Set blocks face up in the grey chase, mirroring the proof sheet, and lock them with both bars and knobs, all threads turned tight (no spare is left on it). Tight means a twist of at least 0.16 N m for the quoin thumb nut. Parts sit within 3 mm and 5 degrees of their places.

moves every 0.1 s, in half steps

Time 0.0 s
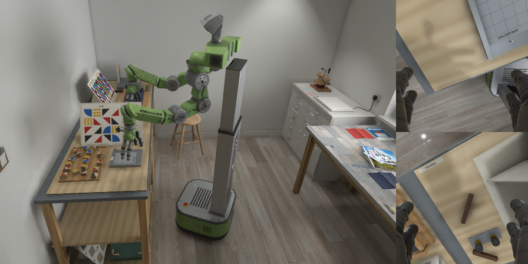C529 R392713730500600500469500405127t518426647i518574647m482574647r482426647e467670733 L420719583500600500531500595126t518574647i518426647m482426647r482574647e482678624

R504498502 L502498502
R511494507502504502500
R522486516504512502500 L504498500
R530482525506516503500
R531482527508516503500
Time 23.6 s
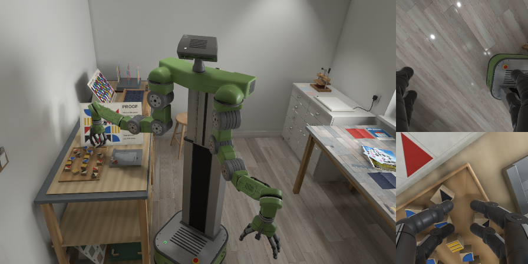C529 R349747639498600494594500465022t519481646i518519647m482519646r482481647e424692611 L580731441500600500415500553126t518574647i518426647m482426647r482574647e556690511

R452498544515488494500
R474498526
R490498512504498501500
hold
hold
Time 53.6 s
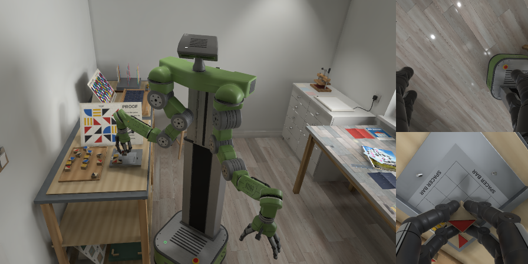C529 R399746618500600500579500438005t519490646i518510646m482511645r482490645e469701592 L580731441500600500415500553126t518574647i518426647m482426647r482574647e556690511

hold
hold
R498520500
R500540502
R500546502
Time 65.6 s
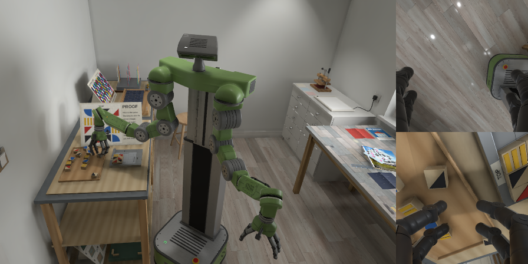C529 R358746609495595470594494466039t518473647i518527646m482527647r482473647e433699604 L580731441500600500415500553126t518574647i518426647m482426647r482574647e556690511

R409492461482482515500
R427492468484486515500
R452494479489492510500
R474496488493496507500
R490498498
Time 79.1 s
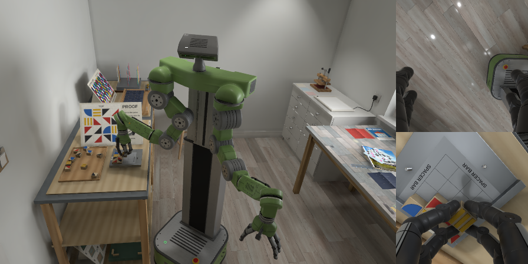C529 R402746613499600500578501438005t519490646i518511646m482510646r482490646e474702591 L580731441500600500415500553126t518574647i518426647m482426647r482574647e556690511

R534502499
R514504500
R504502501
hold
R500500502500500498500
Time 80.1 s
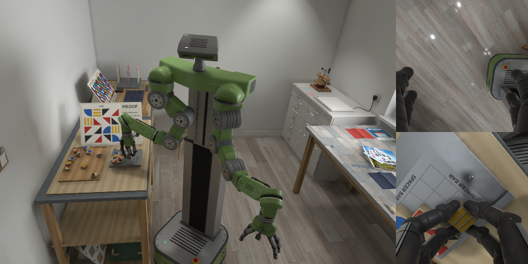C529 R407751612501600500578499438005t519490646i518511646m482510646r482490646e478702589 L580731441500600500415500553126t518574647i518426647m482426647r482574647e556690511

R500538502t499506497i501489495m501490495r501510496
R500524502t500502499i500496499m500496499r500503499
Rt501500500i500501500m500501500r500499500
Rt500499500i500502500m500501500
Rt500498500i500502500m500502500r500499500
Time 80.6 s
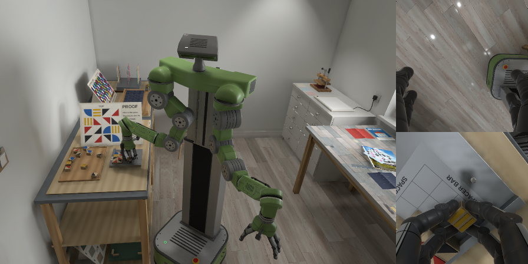C529 R407756612500600500578500438008t520489646i518512646m482512646r482488646e479704589 L580731441500600500415500553126t518574647i518426647m482426647r482574647e556690511

Rt500498500i500502500m500502500r500498500
Rt500497500i500503500m500503500r500497500
Rr500497499
Rm500503500r500498500
Rt499499500
R500500502498498502500t499499500
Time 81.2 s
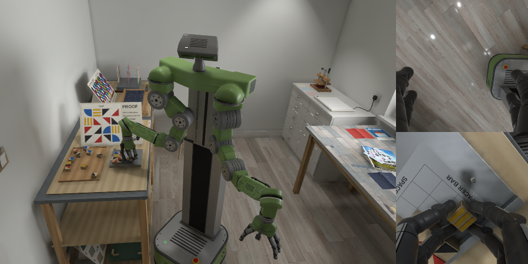C529 R407756612500600500578500438016t519485646i518516646m482516646r482484646e479704589 L580731441500600500415500553126t518574647i518426647m482426647r482574647e556690511

R501496504487498510500t499499500r500499500
R503494508477500520500t500499500e504510471
R505494509469502525500i500501500e499518464 Le500502500
R505494509467500525500
R505494507471500522500
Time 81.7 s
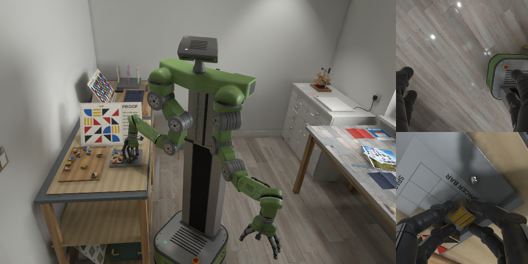C529 R407755613483596478579500438018t519484646i518517647m482517647r482483646e479707582 L580731441500600500415500553126t518574647i518426647m482426647r482574647e556690511

R503496506475500520500
R491498495486500512500
R482498487
R479500479
R479500479
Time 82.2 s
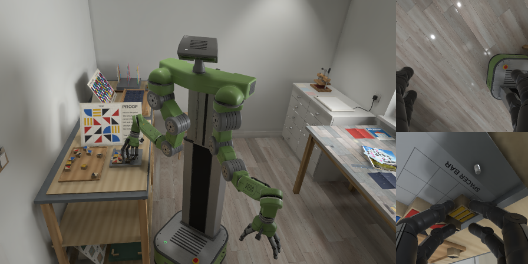C529 R404754610474591468579500438018t519483646i518517647m482517647r482483646e478708580 L580731441500600500415500553126t518574647i518426647m482426647r482574647e556690511

R479500479498500500500
R481500483
R488500490
hold
hold
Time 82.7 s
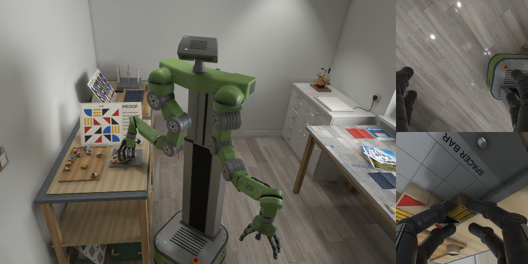C529 R401754606474591467579500438018t519483646i518517647m482517647r482483646e478709583 L580731441500600500415500553126t518574647i518426647m482426647r482574647e556690511

Rt499500500
R500500502
R503492508
R504482512t500496500i500503500m500504500r500497500
R495472509504498499500t500491500i500509500m500509500r500491500
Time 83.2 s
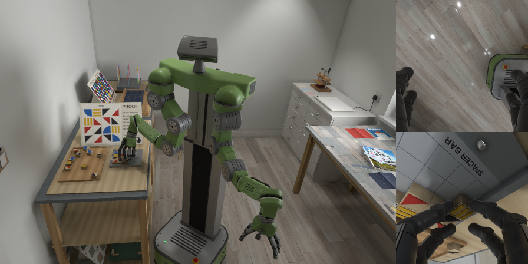C529 R401752607474591467579500438020t518482646i518518647m482517647r482483646e478708582 L580731441500600500415500553126t518574647i518426647m482426647r482574647e556690511

R478470501508494501500t500491500i500509500m500510500r500490500
R445478496518484501500
R414490495529476502500
R394496492535472501500
R383496491536470501500
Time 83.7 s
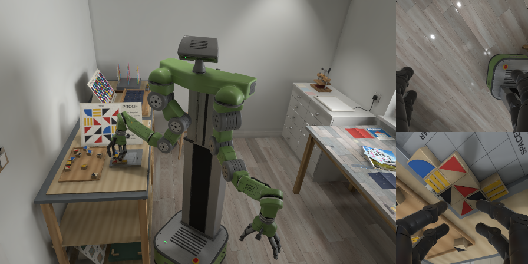C529 R384747606478596482588512453038t518473646i518527647m482527647r482473646e467709593 L580731441500600500415500553126t518574647i518426647m482426647r482574647e556690511

R379494490538468500500
R381494489538466498500
R383494489538466494500
R381494489538466494500
R383496489535468493500
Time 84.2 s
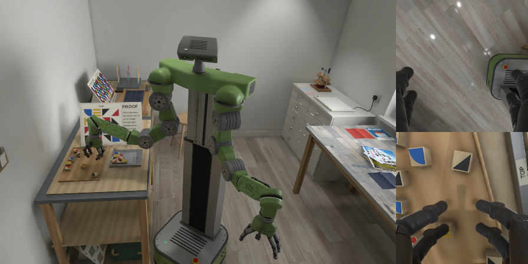C529 R352746603484598511598518489038t518473646i518527647m482527647r482473646e436705595 L580731441500600500415500553126t518574647i518426647m482426647r482574647e556690511

R383496489535468491500
R383496491535468489500
R388494492534468487500
R410494493529474490500
R434494494521480493500
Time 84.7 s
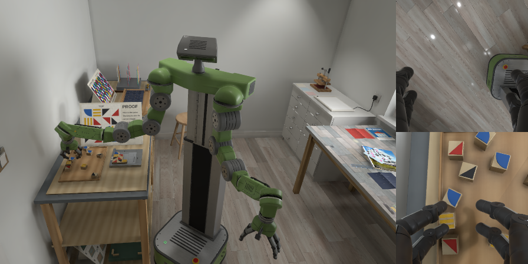C529 R322745601489592537598504520038t518473646i518527647m482527647r482473646e405691588 L580731441500600500415500553126t518574647i518426647m482426647r482574647e556690511

R461496498512488496500
R480496503506494499500
R492500503502496500500
hold
hold
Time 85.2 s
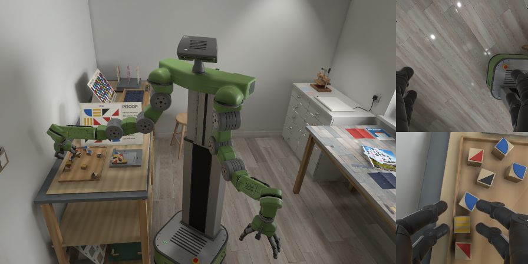C529 R316745600489590542596499527038t518473646i518527647m482527647r482473646e399686585 L580731441500600500415500553126t518574647i518426647m482426647r482574647e556690511

hold
R500514502
R500528502
R502534502
R500532502
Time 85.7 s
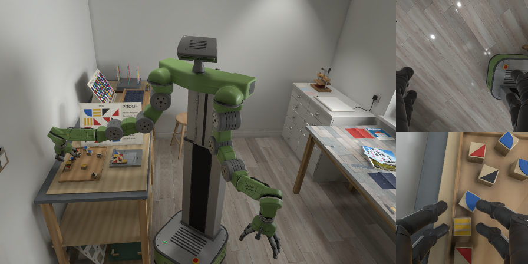C529 R316750600489590542596499527038t518473646i518527647m482527647r482473646e398688586 L580731441500600500415500553126t518574647i518426647m482426647r482574647e556690511

R500530502
R502524502t500502500i500497500m500497500r500502500
R504514501t500505500i500495500m500495500r500504500
Ri500495500m500495500
Rt500504500i500495500m500495500r500504500
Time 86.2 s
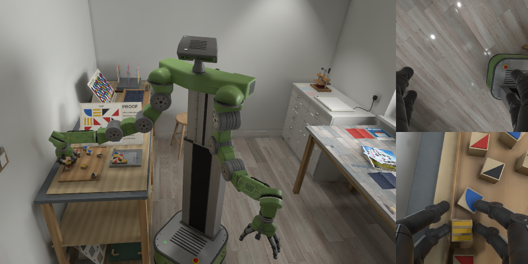C529 R316755600489590542596499527031t518477646i518524646m482523647r482475646e398689586 L580731441500600500415500553126t518574647i518426647m482426647r482574647e556690511

Rt501500500i500499500m500499500r500501500
Rt500503499i500495498m500495498r500506498
Rt500506498i500490497m500490497r500511497
Rt500509497i500487496m500487495r500515495
Rm500488496
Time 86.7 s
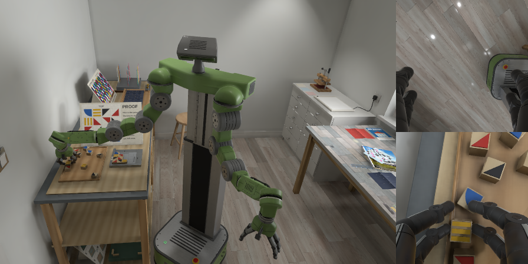C529 R315756600489590542596500527014t518484644i518514644m482519645r482476646e398689586 L580731441500600500415500553126t518574647i518426647m482426647r482574647e556690511

hold
R502496502t500493503i500510504m500502502r500504500
R502474502r500505500
R502452502i500509503r500506500
R511448504m500500501r500505500
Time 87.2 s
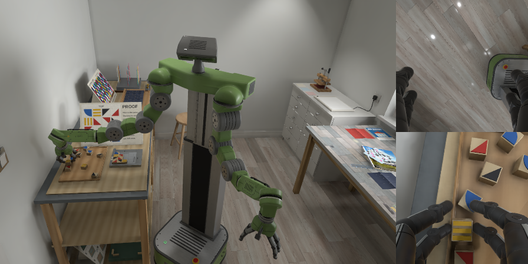C529 R316751600489590542596500527023t519480646i518519646m482522647r482478647e399688586 L580731441500600500415500553126t518574647i518426647m482426647r482574647e556690511

R524456511502498500500r500505500
R543474518502494500500m500497499
R562490525504492499500m500496499
R586498536506490497500
R603500541507488495500m500495498
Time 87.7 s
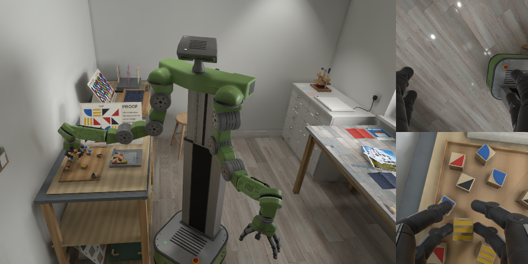C529 R329745606486589543594499533025t519480647i518520646m482523648r482480648e414696589 L580731441500600500415500553126t518574647i518426647m482426647r482574647e556690511

R607500543507488493500r500504498
R599500540504490489500m500494498
R578500533502494488500
R556500524500496488500
R546502522496498488500m500494498
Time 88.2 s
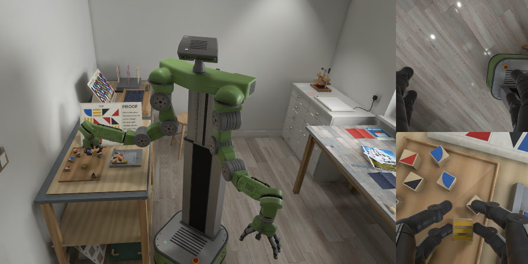C529 R352744615488589544591492541025t519480647i518520646m482522647r482479647e435701593 L580731441500600500415500553126t518574647i518426647m482426647r482574647e556690511

R548502521494500489500m500493498
R569502530490504489500r500505498
R593502541488510490500
R608500545491520493500m500493498
R610500544496528501500
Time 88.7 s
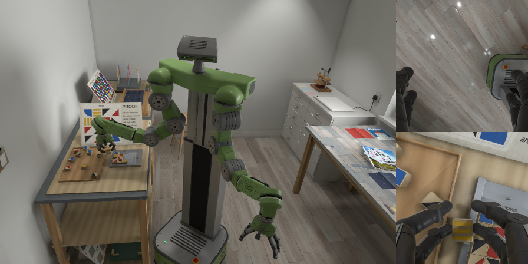C529 R373745624498593537593488536025t519480647i518520646m482521647r482479647e450701596 L580731441500600500415500553126t518574647i518426647m482426647r482574647e556690511

R597502538501528506500r500506498
R575502529505524507500m500492498
R556502522507518507500
R541502520507514507500r500507498
R539502518507512509500
